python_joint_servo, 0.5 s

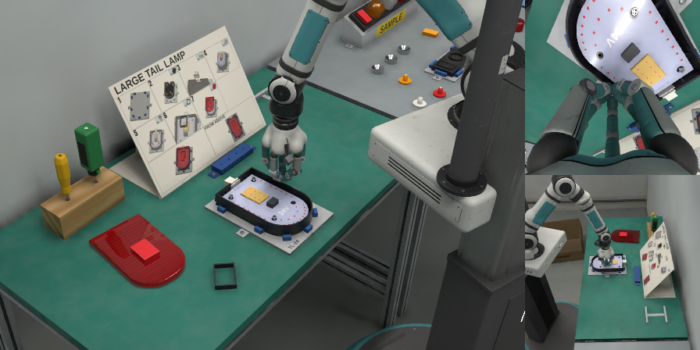R joints -37 38 122 0 20 31, 398 256 80, 0 0 -100, 99 12 0, 5, tips 0 -11 145, 10 -4 145, 6 8 145, -6 9 145, -10 -4 146. Torso joints 780. Base. Camera -697 1049 1140, 65 -44 -62, -55 -84 2
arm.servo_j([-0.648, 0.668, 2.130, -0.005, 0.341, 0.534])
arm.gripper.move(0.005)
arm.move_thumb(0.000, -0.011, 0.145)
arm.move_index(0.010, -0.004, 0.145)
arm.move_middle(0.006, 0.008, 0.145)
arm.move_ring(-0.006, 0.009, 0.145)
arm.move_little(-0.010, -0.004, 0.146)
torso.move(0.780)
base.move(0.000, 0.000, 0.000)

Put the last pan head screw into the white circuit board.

arm.servo_j([-0.736, 0.704, 2.215, 0.000, 0.225, 0.722])
arm.gripper.move(0.000)
arm.move_thumb(0.000, -0.007, 0.143)
arm.move_index(0.006, -0.001, 0.142)
arm.move_middle(0.002, 0.003, 0.142)
arm.move_ring(-0.004, 0.005, 0.143)
arm.move_little(-0.004, -0.002, 0.142)
